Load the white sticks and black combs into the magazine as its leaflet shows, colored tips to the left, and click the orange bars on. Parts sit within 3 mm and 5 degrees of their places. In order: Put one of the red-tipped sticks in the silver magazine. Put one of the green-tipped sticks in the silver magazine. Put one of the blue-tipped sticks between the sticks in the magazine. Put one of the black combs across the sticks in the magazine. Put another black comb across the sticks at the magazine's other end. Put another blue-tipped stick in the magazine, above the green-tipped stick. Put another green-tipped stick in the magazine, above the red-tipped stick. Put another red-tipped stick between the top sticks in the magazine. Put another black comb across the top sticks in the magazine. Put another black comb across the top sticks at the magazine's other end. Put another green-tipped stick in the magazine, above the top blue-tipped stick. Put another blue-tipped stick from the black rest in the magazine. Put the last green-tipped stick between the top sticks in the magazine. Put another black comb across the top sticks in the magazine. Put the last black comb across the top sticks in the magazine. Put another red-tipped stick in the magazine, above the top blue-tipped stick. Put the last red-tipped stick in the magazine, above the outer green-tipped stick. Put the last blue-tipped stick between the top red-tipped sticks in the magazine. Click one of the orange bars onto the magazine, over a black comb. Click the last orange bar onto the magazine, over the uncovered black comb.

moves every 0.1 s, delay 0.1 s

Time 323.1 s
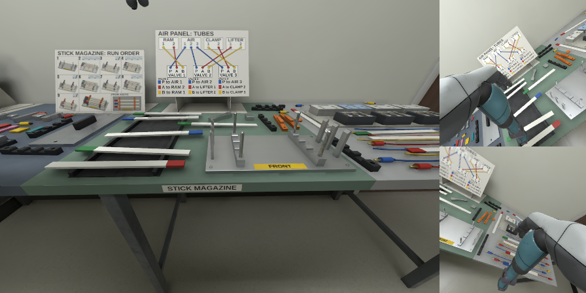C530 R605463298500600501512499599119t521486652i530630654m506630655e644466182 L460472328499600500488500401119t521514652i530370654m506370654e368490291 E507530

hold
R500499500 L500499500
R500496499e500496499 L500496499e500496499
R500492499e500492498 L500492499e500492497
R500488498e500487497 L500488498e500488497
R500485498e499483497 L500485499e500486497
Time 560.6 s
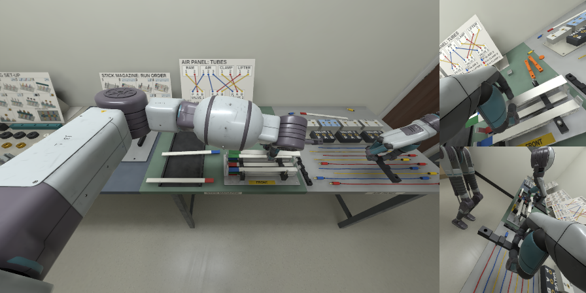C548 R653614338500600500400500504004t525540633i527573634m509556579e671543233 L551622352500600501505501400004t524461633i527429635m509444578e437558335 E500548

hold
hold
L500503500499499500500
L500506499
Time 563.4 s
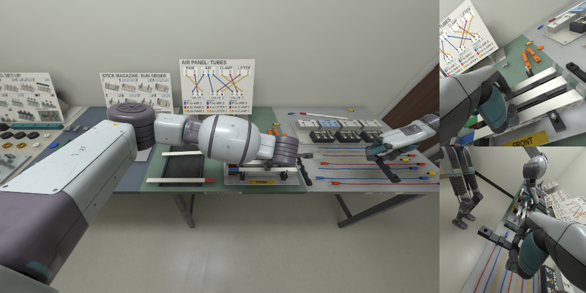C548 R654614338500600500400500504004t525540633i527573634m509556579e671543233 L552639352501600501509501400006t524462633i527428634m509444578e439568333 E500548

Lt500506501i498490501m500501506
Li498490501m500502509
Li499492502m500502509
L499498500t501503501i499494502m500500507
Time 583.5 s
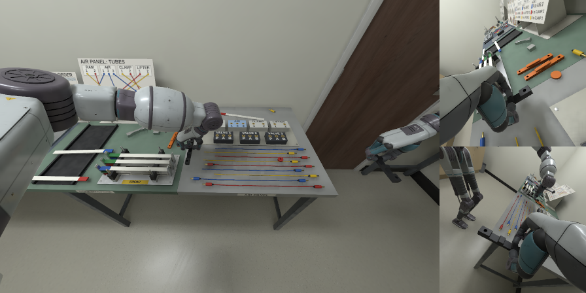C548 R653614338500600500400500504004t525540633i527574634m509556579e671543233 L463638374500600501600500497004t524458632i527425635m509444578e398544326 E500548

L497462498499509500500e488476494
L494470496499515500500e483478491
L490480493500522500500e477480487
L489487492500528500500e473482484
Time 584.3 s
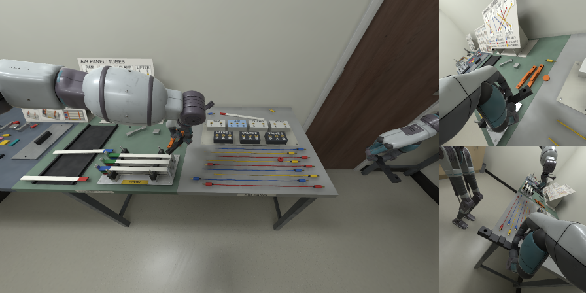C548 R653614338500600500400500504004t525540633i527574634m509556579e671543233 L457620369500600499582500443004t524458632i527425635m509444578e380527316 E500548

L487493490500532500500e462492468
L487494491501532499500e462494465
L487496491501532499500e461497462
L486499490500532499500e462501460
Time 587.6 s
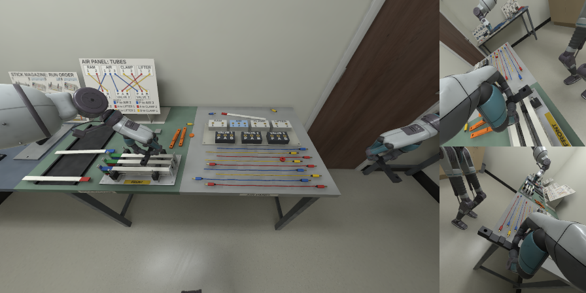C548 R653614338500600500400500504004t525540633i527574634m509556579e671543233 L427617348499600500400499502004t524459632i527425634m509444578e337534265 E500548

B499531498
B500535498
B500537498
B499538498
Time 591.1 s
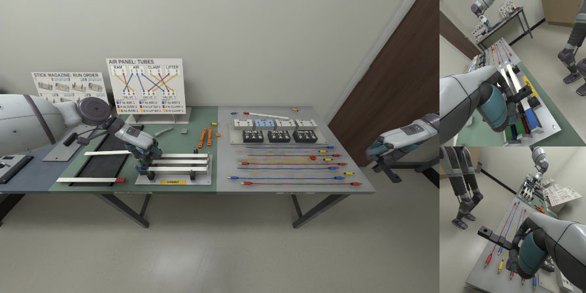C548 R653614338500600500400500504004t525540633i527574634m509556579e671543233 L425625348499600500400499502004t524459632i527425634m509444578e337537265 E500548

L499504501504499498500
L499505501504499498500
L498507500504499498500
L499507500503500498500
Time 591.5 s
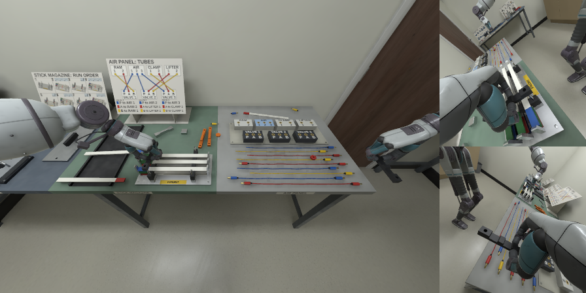C548 R653614338500600500400500504004t525540633i527574634m509556579e671543233 L425627348502600505400502501004t524459632i527425634m509444578e336538263 E500548

L499508500t501495499i501507497
L500507501
L500506500
L500505500
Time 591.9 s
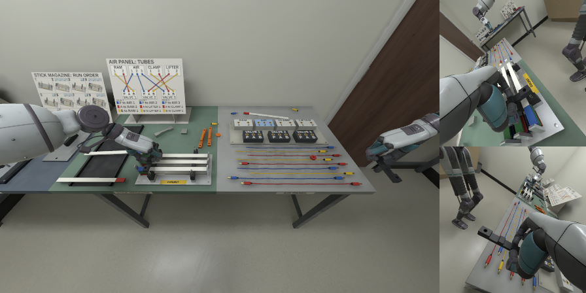C548 R653614338500600500400500504004t525540633i527574634m509556579e671543233 L425630349503600507400503501004t524459633i527425634m509444578e336540262 E500548

hold
hold
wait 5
L500501500
L500502500
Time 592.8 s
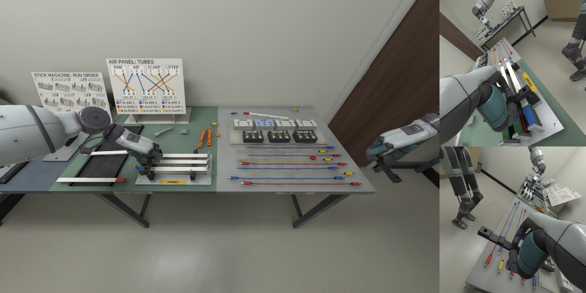C548 R653614338500600500400500504004t525540633i527574634m509556579e671543233 L425631348503600507400503501004t525459633i527425635m509444578e336540263 E500548

L500505501e501497503
L500508501
L500510501
L500511500
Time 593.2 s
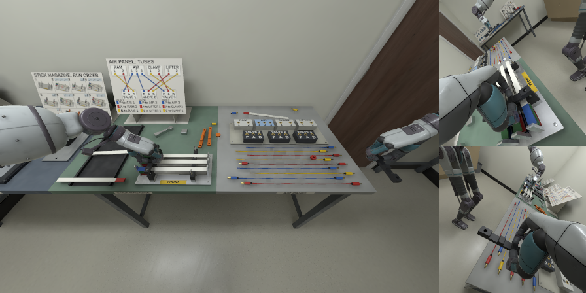C548 R653613338500600500400500504004t525540633i527574634m509556579e671543233 L425633349503600507400503501004t525459633i527425635m509444578e336540264 E500548

L500510500
L500508500
hold
hold
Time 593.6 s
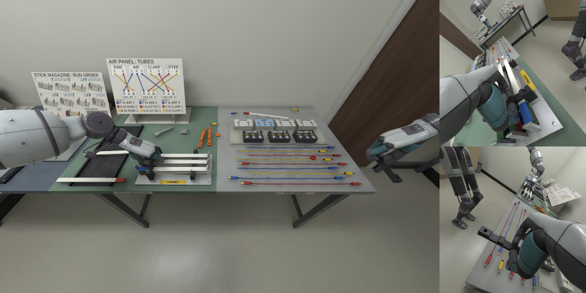C548 R653613337500600500400500504004t525540633i527574634m509556579e671542233 L425637348503600507400503501004t525459633i527426634m509444578e337541265 E500548

hold
Lt501495499i501505498
Lt500498499i500502499
Lt500501500i500499500
hold
Lt500501500i500499500
Lt500501500i500499500
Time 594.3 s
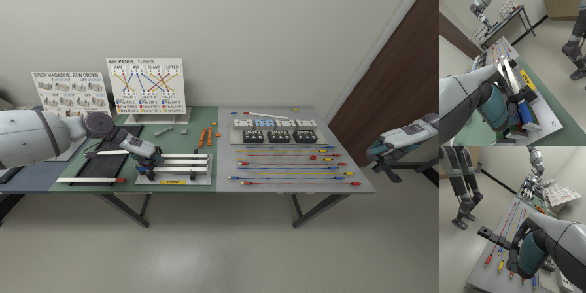C548 R653613338500600500400500504004t525540633i527574634m509556579e671543233 L425637349503600507400503501006t525460633i527424635m509444578e337541265 E500548

Lt500503500i499497500
Lt500504500
Lt500502500i500498500m500500502
Li500499500m500501507
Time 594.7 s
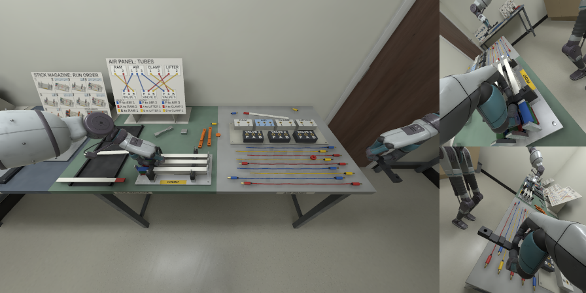C548 R653613338500600500400500504004t525540633i527574634m509556579e671543233 L425637349503600507400503501011t525464633i526421635m509444578e337541265 E500548

Li500499500m500502509
Lm500502509
Lm500500507
Lm500500505
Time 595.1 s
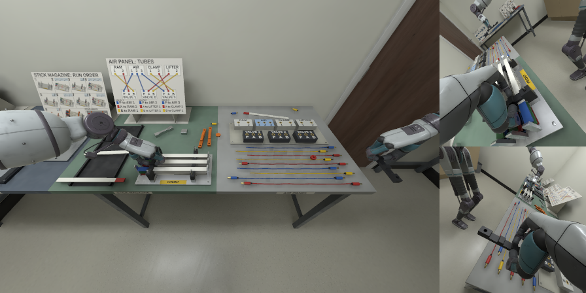C548 R653613338500600500400500504004t525540633i527574634m509556579e671543233 L425637349503600507400503501010t525464633i526420635m509446589e337541265 E500548

hold
hold
R488500501 L500492500t500503500i500497500
R474500503 L499482500500499500500
R457500504t499505498 L496471500500497500500
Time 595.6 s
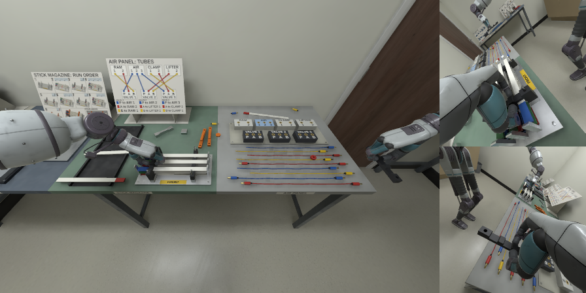C548 R652613338500600500400500504004t525540633i527574634m509556579e671543232 L425636348503600507400503501011t524464633i526419635m509446592e337541264 E500548

R446500505 L491467498499494500500
R437501506500500501500 L482467496499488500500e489490471
R435501507 L472471495499482500500e487493461
R433501507 L463478493499476500500e486496453
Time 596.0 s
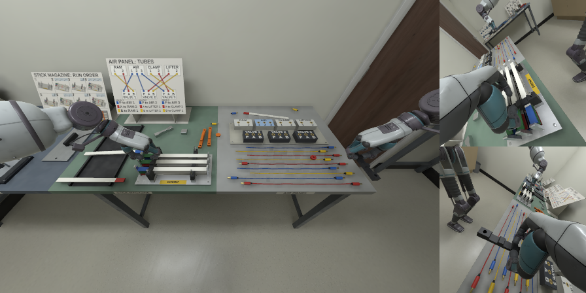C548 R632614340500600499400500504004t524540633i527574634m509556579e671544235 L421624348502600506400503492014t524466633i526417635m509446592e334538257 E500548

R433499507 L457484492499472500500
R433501506 L455492490498470500500
R433500507e494507524 L455494491499470500500
R433501507e492506529 L455498491499470500500
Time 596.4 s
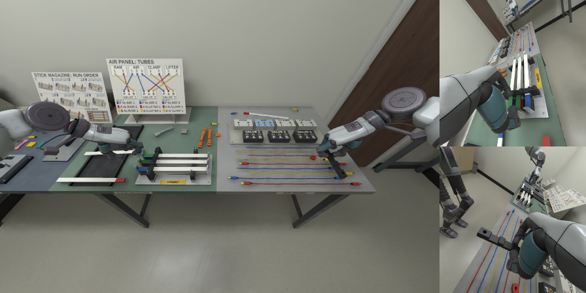C548 R606614343500600499400500504004t523540633i527574634m509556579e669547243 L405617345500600505410502457014t524466633i526417635m509446592e329538237 E500548

R434501508500500502500 L454500491499470500500
R434501507 L454500491499469500500
R434501507 L454501491499469500500
R434501507501500501500 L455504491499470500500
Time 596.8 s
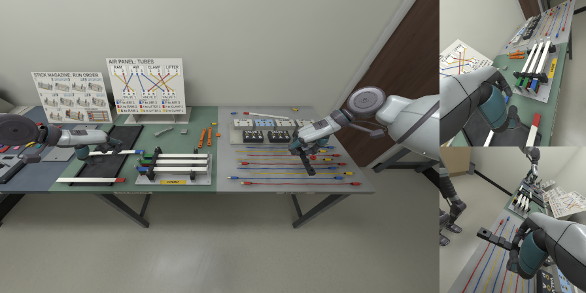C548 R579615346499600499400499504004t523540633i527574634m509556579e665550255 L387616341499600503435501424014t524466633i526417635m509446592e327541219 E500548

R434501507e481511539 L454510491499470500500
R433501507e478509542 L455520491499470500500e502506474
R433501508e475508543 L457529491499472500500e502506480
R434501508e471511544 L464536493500477500500e501505489
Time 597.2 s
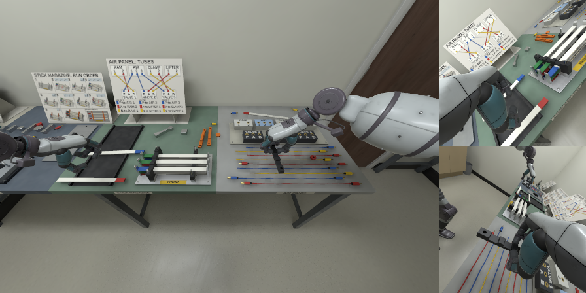C548 R552615349499600500400499504004t523540633i527574634m509556579e657555272 L368620338499600500473500404014t524466633i526417635m509446592e327543206 E500548

R434501508e469509543 L472536495500482500500
R434502507500500502500e466510543 L485531497500489500500
R434501507e464508542 L493522499
R434501507e460508542 L499512500
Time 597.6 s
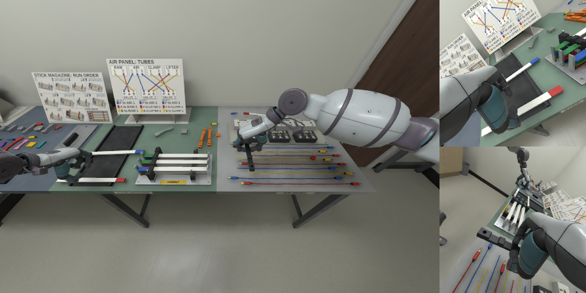C548 R526616352498600499400498504004t523540633i527574634m509556579e645559290 L357634336501600499499499400015t524466633i526417635m509446592e328545204 E500548

R434501507e457507541 L500505500500500501500
R434500507e454506539 L500500500
R434501507501500501500e452506537
R436502508e451505534
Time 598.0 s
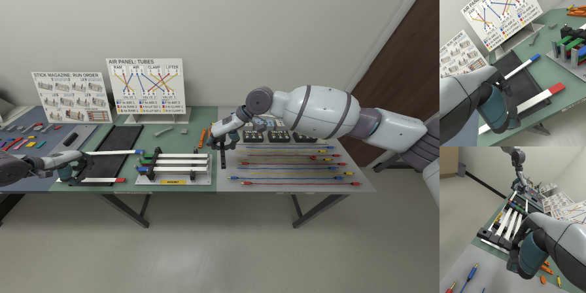C548 R499616354497600499400497504004t523540633i527574634m509556579e628562307 L357637336500600500500500400015t524466633i526417635m509446592e328544205 E500548

R440505507t501505498e452506530
R451509506e460507522
R464515504501500501500e470510513
R481519503e484511505
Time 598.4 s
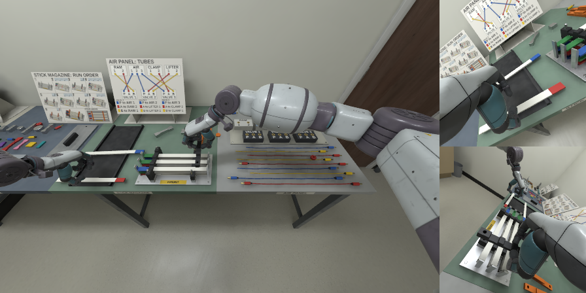C548 R475618357497600499400497504004t524540633i527574634m509556579e609564319 L357637336500600500500500400015t524466633i526417635m509446592e328544204 E500548

R493517502
R501511501
R501503500
hold
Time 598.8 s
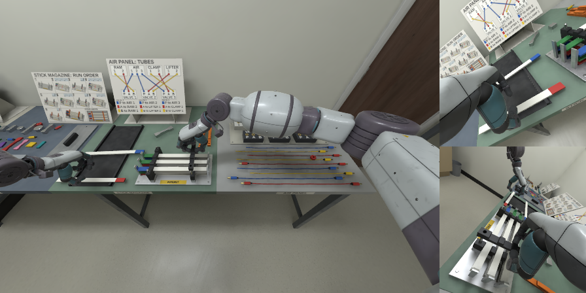C548 R470624358496600500400496504004t524540633i527574634m509556579e604567320 L356637336500600500500500400015t524466633i526417635m509446592e327544204 E500548

hold
hold
hold
hold
R500502501 L501506500
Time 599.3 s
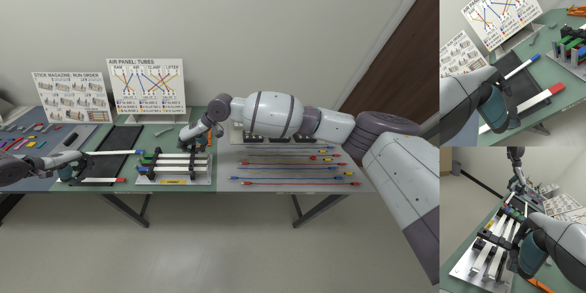C548 R470624358496600500400496504004t524540633i527574634m509556579e604568320 L357637336500600500500500400015t524466633i526417635m509446592e328544205 E500548

R500503501499501500500 L502513499
R499506500498502501500 L502521499500501500500
R499506500498502501500 L502523500
R500508500 L502523500
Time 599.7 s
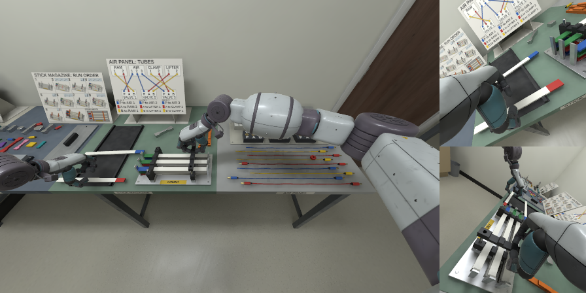C548 R470626358495600498400495506004t524540633i527574634m509556579e604569320 L357643335500600500499500400015t524466633i526417635m509446592e327544206 E500548

R500507501499501500500 L501518500
R500508500 L500514499
R500507500 L500509499
R500507500t502505499 L500504500
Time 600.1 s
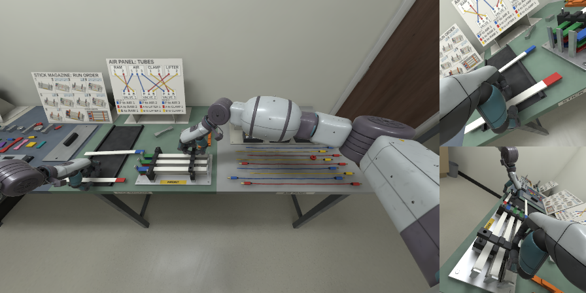C548 R470629358495600497400496507004t524540633i527574634m509556579e604571320 L358649335500600500499500400015t524466633i526417635m509446592e327544210 E500548

R500505500
R500503500
hold
hold
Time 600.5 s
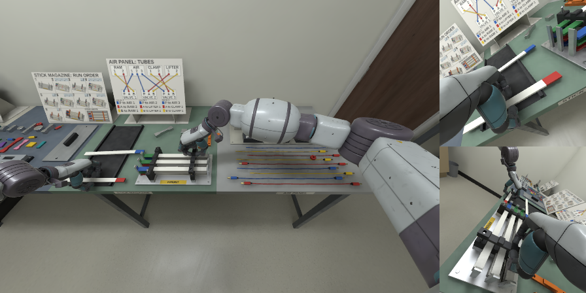C548 R470631358495600497400495507005t525540633i527574634m509556579e604572319 L358650335500600500499500400015t524466633i526417635m509446592e327544211 E500548

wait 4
R500501499 Lt500496500i500503500
R500502499 Lt500495500i500505500
R500505499
R500507499 Li501505500
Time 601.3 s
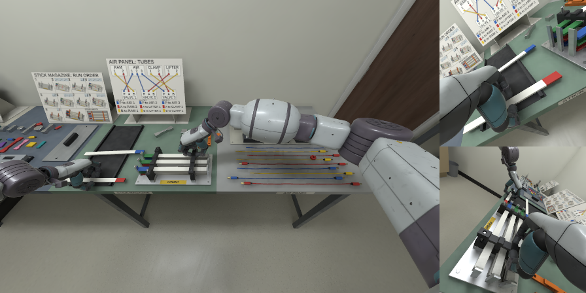C548 R470631358495600497400495507005t525540633i527574634m509556579e604572319 L358650335500600500499500400009t525463633i526421635m509446592e327544211 E500548

R500510499 Li501505500
R500511499 Lt500499500
R500510499 Lt500502499i500500499
R500507499 Lt500499498i500502498m500500498
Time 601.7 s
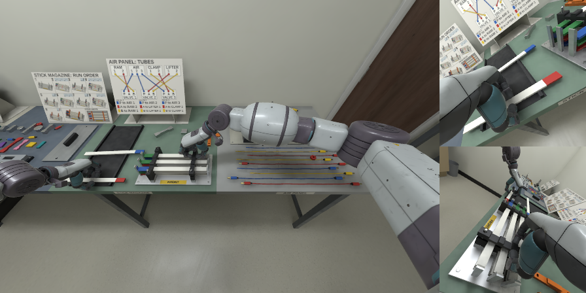C548 R470635358495600497400495507005t524540633i527574634m509556579e603574319 L358650335500600500499500400006t524462633i527425635m509446592e327544211 E500548

Lt500496498i500504498m500501496
Li501505498
Lt500494498i501506498m500500496
Lm500500496
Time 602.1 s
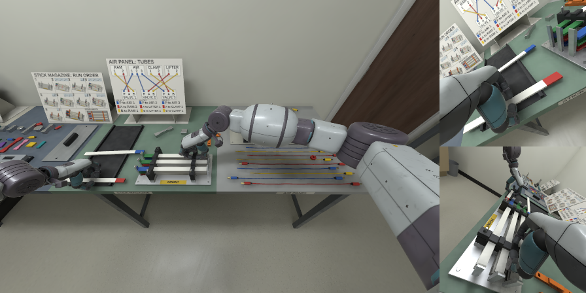C548 R470636358495600497400495507005t524540633i527574634m509556579e603575318 L358650335500600500499500400005t524462632i527426634m509447589e327544211 E500548

Li501506498m500500496
Lt501493498m500500496
Lm500500496
Lm500500496
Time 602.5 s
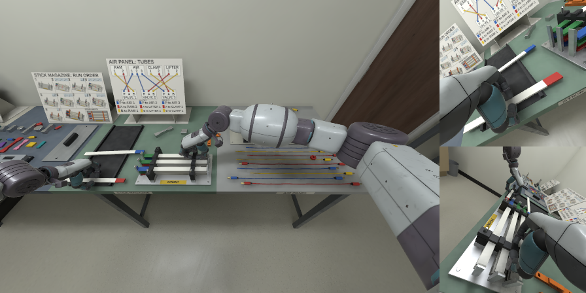C548 R470636358495600497400495507005t524540633i527574634m509556579e603575318 L357650335500600500499500400005t524461633i527426635m509446583e327544211 E500548

hold
Rt501503499i501497499 Lm500499498
Rt501500500i500499500
Rt500499500i500501500
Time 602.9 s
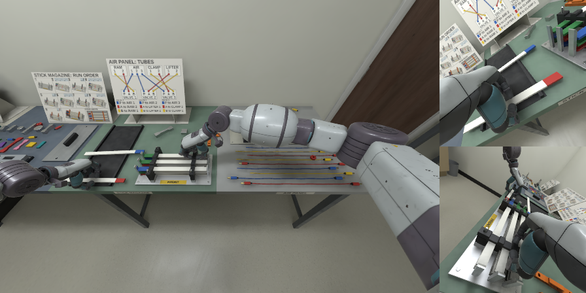C548 R470636358495600497400495507005t524540633i527574634m509556579e603575318 L357650335500600500499500400005t524461633i527426635m509446580e327544211 E500548

Rt500499500 Lm500499499
Rt500499500i500501500
Rt500499500i500501500
Rt500496500i499503500
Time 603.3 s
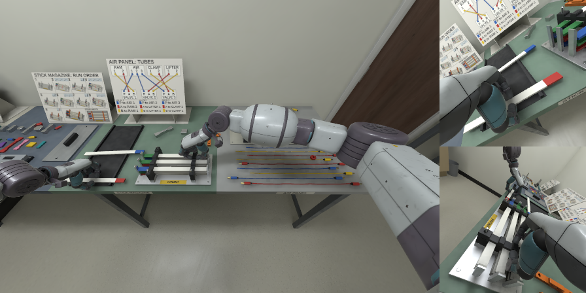C548 R470636357495600497400495507007t524538633i527575635m509556579e603575318 L357650335500600500499500400005t524461633i527426635m509445579e327544211 E500548

hold
Rt500499500i499503500m500499503
Ri500502500m500499508
Rm500498509
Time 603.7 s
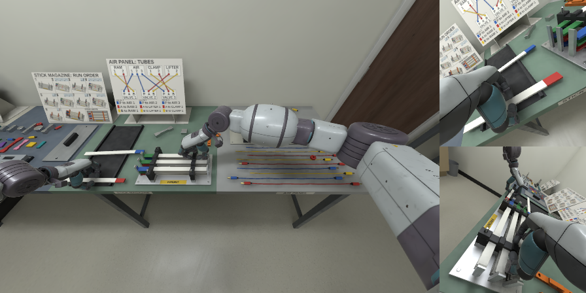C548 R470636357495600497400495507011t524535633i526579635m509555581e603575318 L357650335500600500499500400005t524461633i527426635m509445579e327544211 E500548

Rm500500509
Rm500500506
hold
Rm500500502
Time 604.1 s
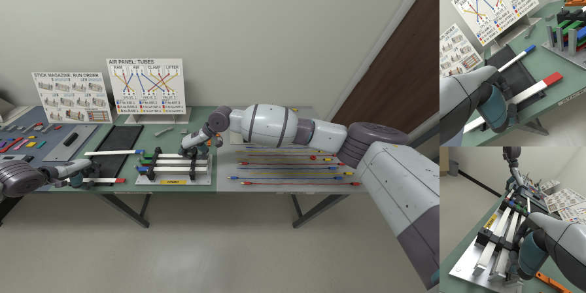C548 R470636357495600497400495507010t524536633i526579635m509554592e603575318 L357650335500600500499500400005t524461633i527426635m509445579e327544211 E500548

R500499500t500498500i499503500e500496501
R500492500t500497500i499504500e501493502 L500498500
R500482501e502489503 L500493500
R504471504500502500500e506485502 L500484500
R511464511500505500500e510481501 L501474500
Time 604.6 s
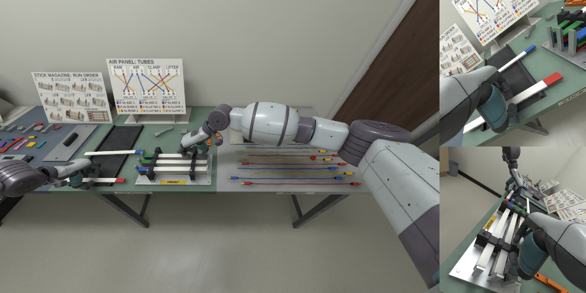C548 R470633357495600497400495507015t524534633i526583635m509554593e604573319 L358649335500600499499499400005t524461633i527426635m509445579e327544210 E500548

R522465521500510500500e517479497 L503466500500503501500
R531471531500514500500 L506461500500506501500
R540479539500518499500 L513458502500513501500
R545489544500521499500 L520461502500519501500
